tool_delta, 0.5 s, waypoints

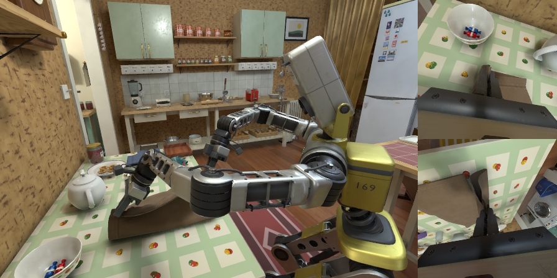R -23 357 654, -40 83 -38, 41 -20 -89, 4. L -310 415 543, -61 76 -22, -34 0 94, 4. Base. Camera 1268, -1 31 95, 100 4 0

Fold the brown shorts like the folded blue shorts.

R499457494498501510502 L499525502504502503496 B500500500
